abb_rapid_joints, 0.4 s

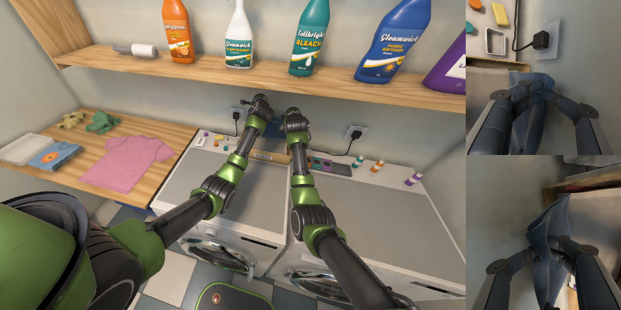R joints -14 45 69 -16 -36 -153, 879 -36 177, 62 19 -76, -78 10 -61, 3, tips 0 -10 142, 12 10 144, -12 10 144. L joints -14 47 71 -37 -45 -160, 879 124 220, 62 26 -74, 77 -1 64, 0, tips 0 7 141, 12 -8 144, -12 -8 144. Torso joints 550. Base. Camera 113 22 706, 66 19 -73, 27 -96 0
T_ROB_R: MoveAbsJ [-14.1,44.8,69.2,-16.2,-35.9,-152.6], vmax, fine, tool0;
T_ROB_R: g_MoveTo 2.9;
T_ROB_R: Set_thumb [0.0,-10.0,142.3];
T_ROB_R: Set_index [11.5,10.0,143.7];
T_ROB_R: Set_middle [-11.5,9.9,143.9];
T_ROB_L: MoveAbsJ [-14.3,47.3,70.9,-36.9,-44.5,-159.6], vmax, fine, tool0;
T_ROB_L: g_MoveTo 0.0;
T_ROB_L: Set_thumb [0.0,6.6,141.2];
T_ROB_L: Set_index [11.5,-7.8,143.5];
T_ROB_L: Set_middle [-11.5,-8.1,143.6];
Set_torso [550.0];
Set_base [0.0,0.0,0.0];

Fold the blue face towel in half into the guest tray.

T_ROB_R: MoveAbsJ [-13.9,46.8,61.0,-20.6,-28.7,-148.2], vmax, fine, tool0;
T_ROB_R: g_MoveTo 0.0;
T_ROB_R: Set_thumb [0.0,14.7,127.0];
T_ROB_R: Set_index [11.5,-8.8,134.6];
T_ROB_R: Set_middle [-11.5,-9.5,134.6];
T_ROB_L: MoveAbsJ [-13.7,49.0,63.4,-40.1,-38.6,-155.2], vmax, fine, tool0;
T_ROB_L: Set_thumb [0.0,-15.7,127.0];
T_ROB_L: Set_index [11.5,10.1,133.9];
T_ROB_L: Set_middle [-11.5,10.9,134.0];
Set_base [0.0,0.1,0.0];
